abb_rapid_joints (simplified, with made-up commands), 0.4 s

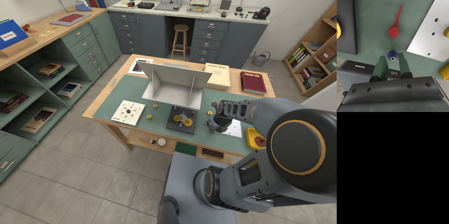R joints -2 -1 142 0 39 -26, 333 9 66, 0 0 -100, 47 -88 0, 28. Torso joints 474. Camera 9 184 630, 55 14 -83, 25 -97 0
MoveAbsJ [-2.0,-0.9,141.6,-0.3,39.2,-26.1], v10, fine, tool0;
g_MoveTo 28.3;
Set_torso [474.0];

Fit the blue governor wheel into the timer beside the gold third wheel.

MoveAbsJ [-2.2,0.6,142.0,-0.5,37.3,-25.8], v20, fine, tool0;
